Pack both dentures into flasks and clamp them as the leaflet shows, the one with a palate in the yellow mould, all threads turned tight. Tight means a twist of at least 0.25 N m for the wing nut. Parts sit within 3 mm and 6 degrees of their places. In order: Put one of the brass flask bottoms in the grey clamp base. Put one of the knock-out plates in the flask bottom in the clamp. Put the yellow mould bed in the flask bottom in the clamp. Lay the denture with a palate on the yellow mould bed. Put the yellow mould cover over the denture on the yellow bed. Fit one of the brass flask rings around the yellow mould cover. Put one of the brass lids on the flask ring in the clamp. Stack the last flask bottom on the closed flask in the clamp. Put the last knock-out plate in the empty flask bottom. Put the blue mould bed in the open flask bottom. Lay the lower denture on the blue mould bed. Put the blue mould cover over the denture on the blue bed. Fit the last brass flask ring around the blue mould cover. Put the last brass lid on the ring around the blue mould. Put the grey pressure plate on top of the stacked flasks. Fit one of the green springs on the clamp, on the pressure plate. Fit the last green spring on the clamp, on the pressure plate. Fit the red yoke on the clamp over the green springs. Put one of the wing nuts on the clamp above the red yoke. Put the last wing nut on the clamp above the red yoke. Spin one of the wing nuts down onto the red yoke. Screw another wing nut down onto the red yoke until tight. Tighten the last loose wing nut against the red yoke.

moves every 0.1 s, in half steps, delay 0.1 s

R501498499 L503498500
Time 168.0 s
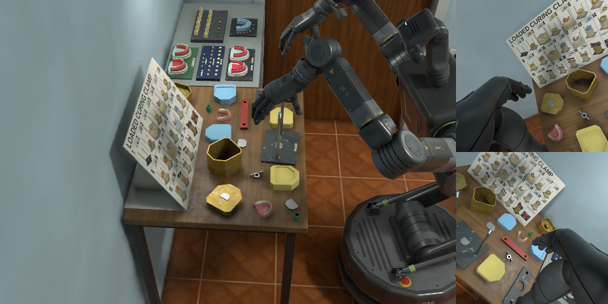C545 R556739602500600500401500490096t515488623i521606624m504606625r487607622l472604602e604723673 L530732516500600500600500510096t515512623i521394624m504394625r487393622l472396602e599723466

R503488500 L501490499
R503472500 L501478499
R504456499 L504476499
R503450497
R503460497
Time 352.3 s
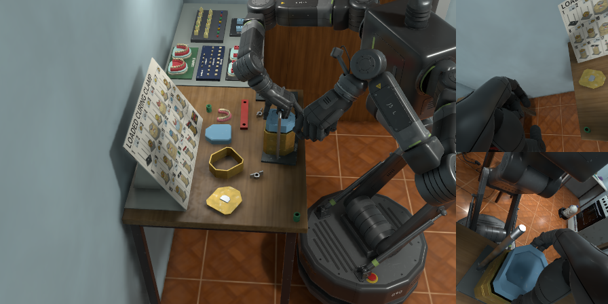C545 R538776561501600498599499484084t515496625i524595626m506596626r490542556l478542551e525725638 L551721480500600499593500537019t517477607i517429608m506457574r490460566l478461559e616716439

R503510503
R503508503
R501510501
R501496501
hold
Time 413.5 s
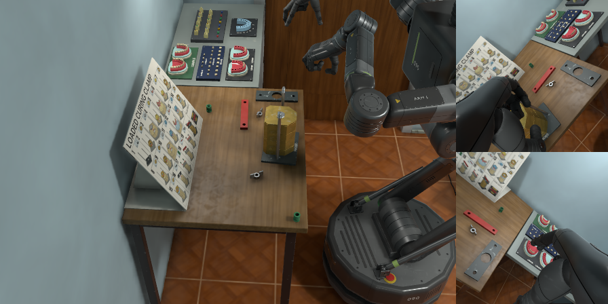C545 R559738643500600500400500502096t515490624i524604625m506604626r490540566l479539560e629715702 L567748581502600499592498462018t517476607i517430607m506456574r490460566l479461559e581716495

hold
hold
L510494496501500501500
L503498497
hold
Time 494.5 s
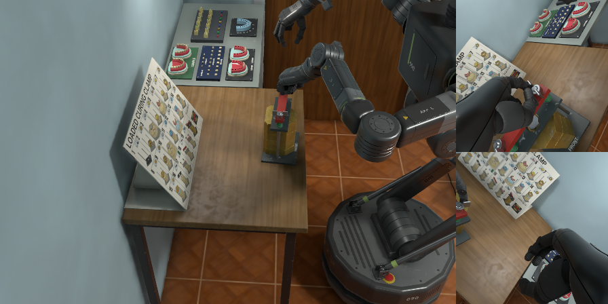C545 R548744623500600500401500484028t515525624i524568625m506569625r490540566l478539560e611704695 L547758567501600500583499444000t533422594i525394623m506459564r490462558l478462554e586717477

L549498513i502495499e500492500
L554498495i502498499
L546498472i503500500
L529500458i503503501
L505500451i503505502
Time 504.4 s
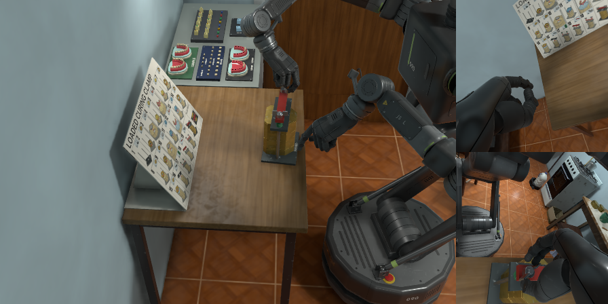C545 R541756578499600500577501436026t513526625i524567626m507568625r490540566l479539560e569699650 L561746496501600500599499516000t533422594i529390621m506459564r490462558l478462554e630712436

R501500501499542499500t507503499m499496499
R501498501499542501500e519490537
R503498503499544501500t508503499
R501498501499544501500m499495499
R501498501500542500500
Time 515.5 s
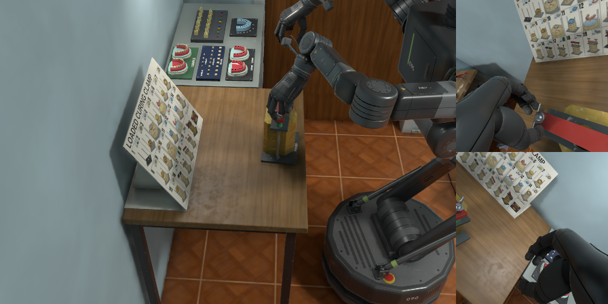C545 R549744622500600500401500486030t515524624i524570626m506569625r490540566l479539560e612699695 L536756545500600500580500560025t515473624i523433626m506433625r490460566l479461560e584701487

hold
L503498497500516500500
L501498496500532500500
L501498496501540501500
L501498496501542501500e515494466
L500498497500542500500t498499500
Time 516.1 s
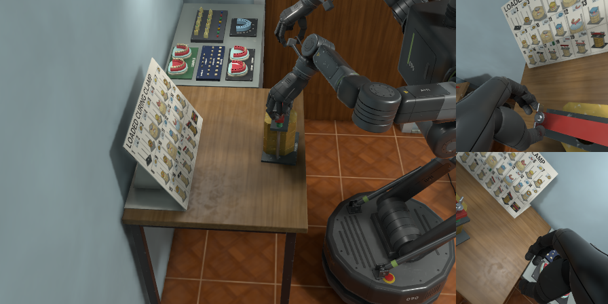C545 R549744623500600500401500486030t515524624i524570626m506569625r490540566l479539560e612699695 L536756545500600500591500542026t517474625i523433626m506433625r490460566l479461560e587701480

L500498497500542500500t497498500
L500498497500542500500t495497500
L500498497500544500500t493497499
L500498497500544500500t492496499i501501499
L500498497501544501500t491496499i502502499
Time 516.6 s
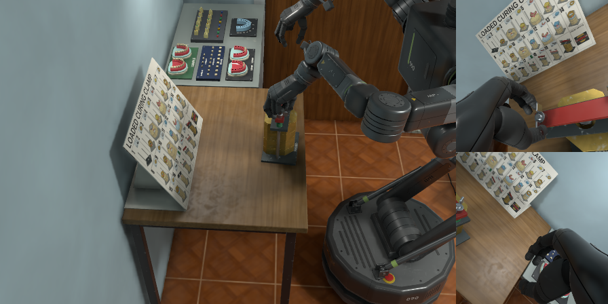C545 R550744622500600500401500486030t515524624i524570626m506569625r490540566l479539560e612699695 L535756545500600499600500508027t520475625i523432626m506433625r490460566l479461560e590702472

L500498497501542501500t490496499
L500498497501542501500t489496499
L500498497500532500500t489496498i501503499
L500498497500522500500t488496498e507496490
L500498497500516500500t488496498
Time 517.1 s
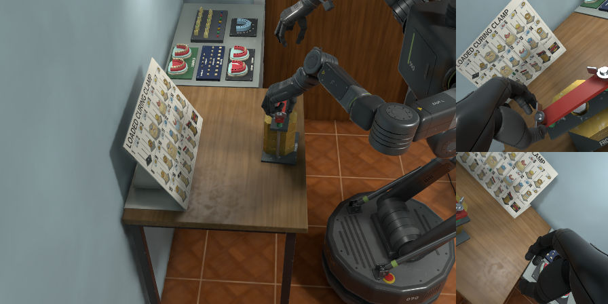C545 R550743622500600500401500486030t515524624i524570626m506569625r490540566l479539560e612699695 L535756545500600500597500476026t519474625i524432625m506433625r490460566l479461560e593704467

L500496497501516501500t488495498i501504500
L501498496501516501500t488495498
L501498496501516501500t487495498
L500498497500516500500i500505499
L500498497500514500500
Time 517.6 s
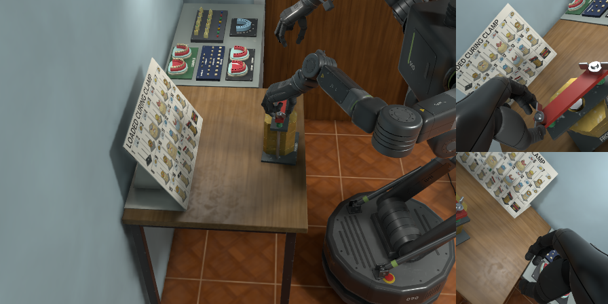C545 R550744623500600500401500486030t515524624i524570626m506569625r490540566l479539560e612699695 L535756545500600500593500464026t517474625i524432626m506433625r490460566l479461560e594705465

L499498496500514500500t487495497
L500498494500516500500
L500498494500516500500t487494497i501505499
L500496494500516500500
L500496494500516500500t486494498i500506499
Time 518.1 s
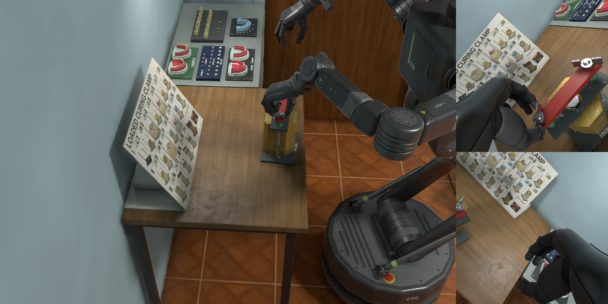C545 R550744623500600500401500486030t515524624i524570626m506569625r490540566l479539560e612699695 L535756546500600500589500454026t516474624i524432626m506433625r490460566l479461560e595706464

L499498496500516500500
L499498496500514500500t486494497i500506498
L500498494500514500500
L500498494500516500500
L499496496500516500500
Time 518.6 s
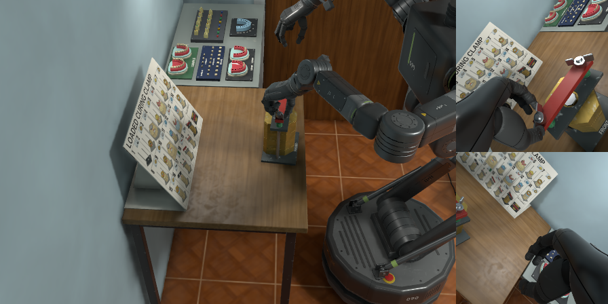C545 R550743623500600500401500486030t515524624i524570626m506569625r490540566l479539560e612699695 L535756546500600500583500444026t515473624i524432625m506433625r490460566l479461560e595707463

L499496496500516500500t486494497i500507499
L499496496500516500500
L500496494500516500500
L500496494500516500500
L499498496500516500500t486493497
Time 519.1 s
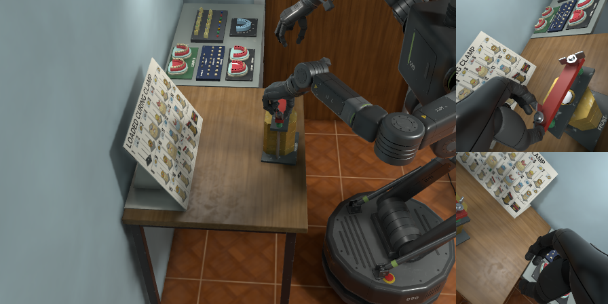C545 R550743623500600500401500486030t515524624i524570626m506569625r490540566l479539560e612699695 L535756546500600500575500434026t515474624i523432626m506433625r490460566l479461560e595709463

L499498496500516500500i501508498
L500496494499516501500
L500496494499516499500
L499498496499516499500
L499498496500516500500t485493497
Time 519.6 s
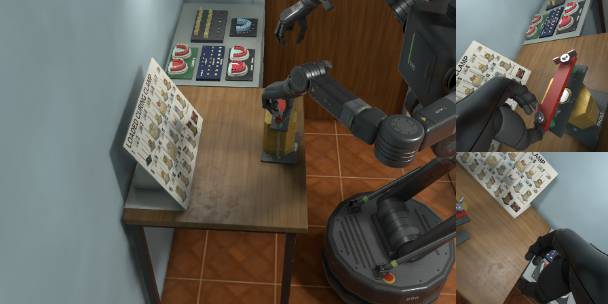C545 R550744623500600500401500486030t515524624i524570626m506569625r490540566l479539560e612699695 L535756546500600500567500425025t516473624i524432626m506433625r490460566l479461560e595710463

L500496494500518500500e499500501
L500498494500518500500i500508498
L499498496500516500500
L499498496500516500500
L499498496499516499500i499509497
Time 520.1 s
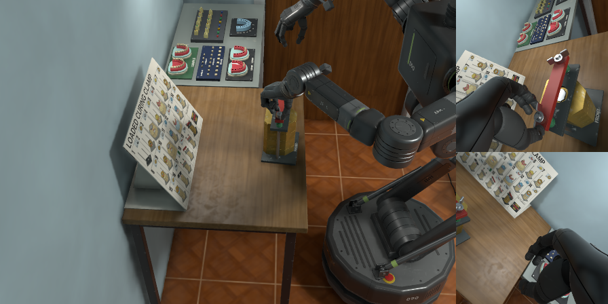C545 R550743623500600500401500486030t515524624i524570626m506569625r490540566l479539560e612699695 L534756546500600500557501418025t515473625i524432626m506433625r490460566l479461560e595711463

L500498497497518500500
L500498497500518500500
L499496496500516500500t486493497
L499496496500516500500i500510498
L499498496500516500500
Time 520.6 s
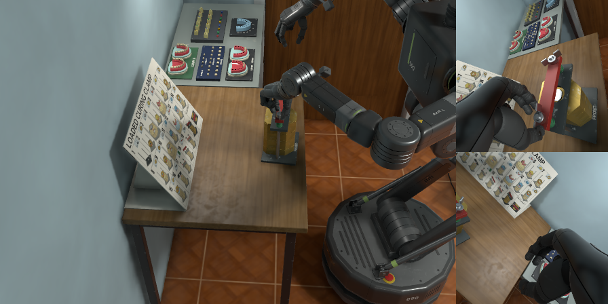C545 R550743622500600500401500486030t515524624i524570626m506569625r490540566l479539560e612699695 L534756546500600500547500412025t515473625i523432625m506433625r490460566l479461560e594713464

L499498496500518500500
L499498496500518500500t486493496
L499498496500518500500
L499498496500518500500t487493496
L499498496500528500500i501511497
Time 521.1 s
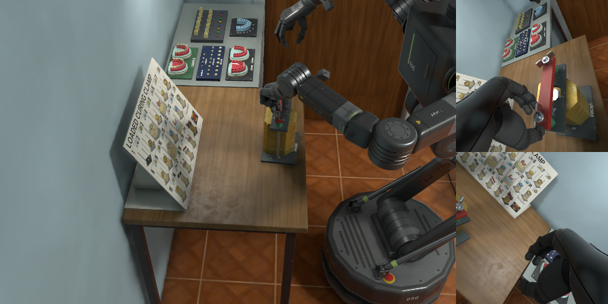C545 R550743623500600500401500486030t515524624i524570626m506569625r490540566l479539560e612699695 L534756546500600500536500407026t516474624i523432626m506433625r490460566l479461560e593715466

L499496496500536500500
L500496497499534499500
L500496497497524500500
L501498496499520501500
L503498497501494501500
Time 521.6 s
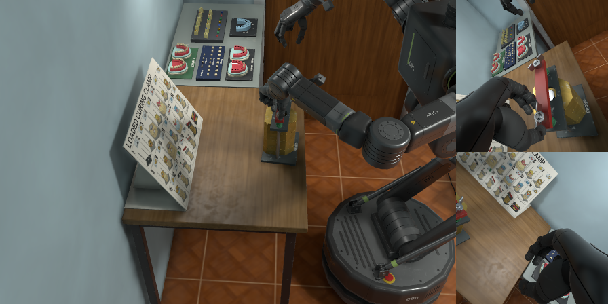C545 R549744623500600500401500486030t515524624i524570626m506569625r490540566l479539560e612699695 L534756546500600500515500401026t518474624i524433626m506433625r490460566l479461560e590717469

Lt483492498
Li499511497
Lt485492497
hold
L501498496500494497500t486495497i500507497m500497500
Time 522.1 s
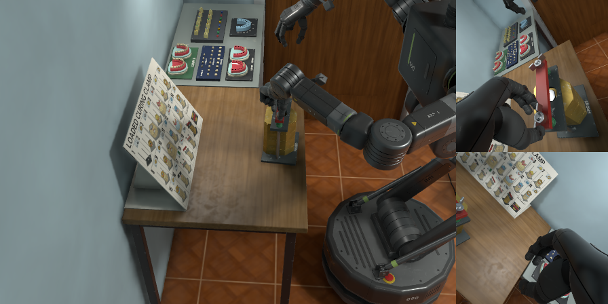C545 R550743622500600500401500486030t515524624i524570626m506569625r490540566l479539560e612699695 L534756546499600501521501402025t516474625i524433625m506433625r490460566l479461560e591717468

L500496494499480496500t486496497
L502492493497466497500i500506498
L500486494499460499500t488497497i500505498
L500464494500466500500t490498498e510464487
L502436493500482500500t494499498i499503499e506456497
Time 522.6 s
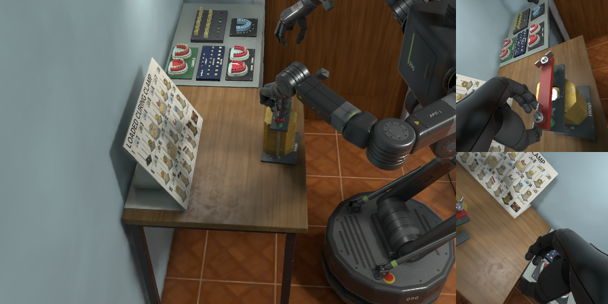C545 R550744622500600500401500486030t515524624i524570626m506569625r490540566l479539560e612699695 L534755546501600500543499410026t508474624i524435624m506430626r490460566l479461560e593713465

L514428475500478500500i499500500e522456476
L535446438500456500500t509503502i500494502e552456441
L551476403500434500500t511504503i500494502
L559488389500424500500i500495502
L561502388500422500500
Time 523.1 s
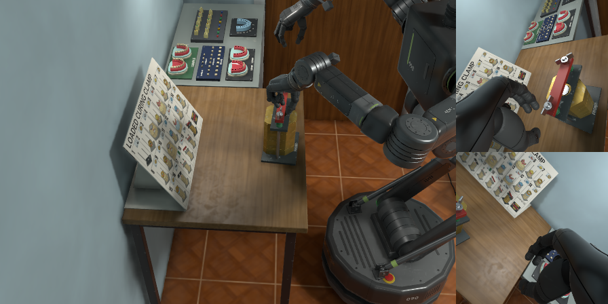C545 R549743622500600500401500486030t515524624i524570626m506569625r490540566l479539560e612699695 L541743532501600500573499431029t512475624i524432625m506430626r490460566l479461560e607703451

L558506390500422500500i500499500
L557506389499420499500t501500500
L557506392499422499500
L552504402499430499500e567500465
L542504420499444499500e551496478
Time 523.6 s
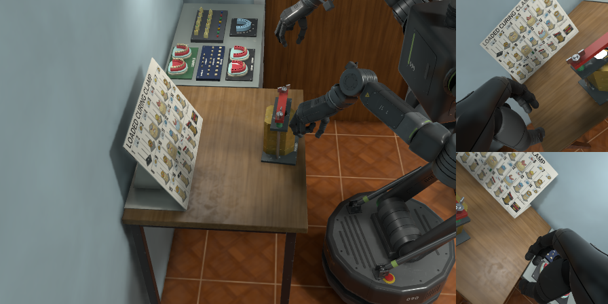C545 R550743622500600500401500486030t515524624i524570626m506569625r490540566l479539560e613699695 L555745505500600500600500492031t515476625i524430625m506430626r490460566l479461560e628704437

L525502448499464499500
L510502476499482499500
hold
hold
hold
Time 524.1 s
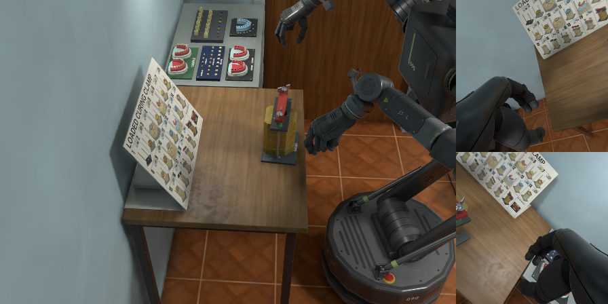C545 R550743622500600500401500486030t515524624i524570626m506569625r490540566l479539560e613699695 L560746496500600500599500514031t515476625i524430625m506430626r490460566l479461560e632703436

hold
hold
hold
L500500500
hold
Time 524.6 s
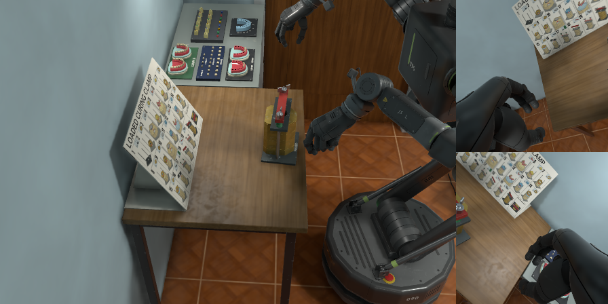C545 R550743622500600500401500486030t515524624i524570626m506569625r490540566l479539560e613699695 L560746496501600500599499514031t515476625i524430625m506430626r490460566l479461560e631703436

hold
hold
hold
hold
hold
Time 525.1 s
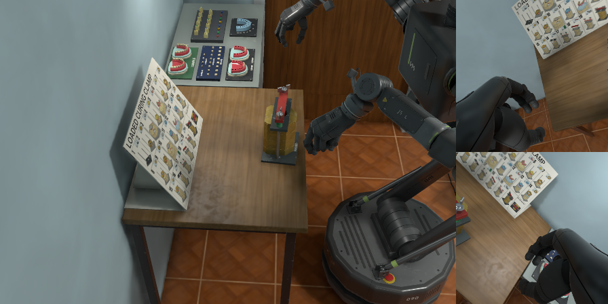C545 R550743622500600500401500486030t515524624i524570626m506569625r490540566l479539560e613699695 L560746496501600500599499514031t515476625i524430625m506430626r490460566l479461560e631703436

done
